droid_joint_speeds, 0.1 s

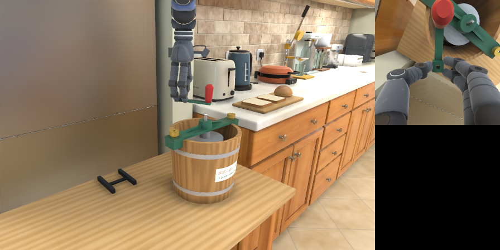R joints -18 145 -21 87 -42 53 16, 635 -799 299, 0 0 -100, -8 100 0, 20, tips 0 -21 176, 15 21 178, -15 22 178. Torso joints 492. Base. Camera 290 38 513, 34 -88 -34, -93 -37 2

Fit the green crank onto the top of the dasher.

[0.43, 0.04, -0.12, 0.50, -0.08, -0.17, -1.68, 0.97, 0.000, 0.000, 0.000, 0.000, 0.000, 0.000, 0.000, 0.000, 0.000, 0.005, 0.000, 0.000, 0.00]
